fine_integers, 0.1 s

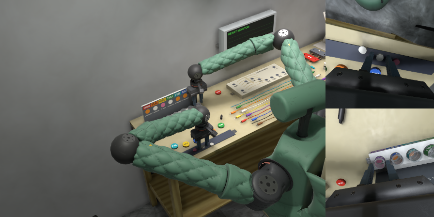R 769 -156 62, -1 0 -100, 27 96 0, 35. L 536 68 17, 0 0 -100, 26 96 0, 35. Base. Camera -366 1003 1279, 63 -49 -61, -68 -72 -12
76920,-15569,6159,-4204,-31082,21,3461,53559,6823,1697,-4188,-31105,-20,3477,0,0,0

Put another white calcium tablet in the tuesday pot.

76952,-15574,6132,-4204,-31081,20,3461,53579,6836,1776,-4186,-31081,-30,1582,3,-2,0
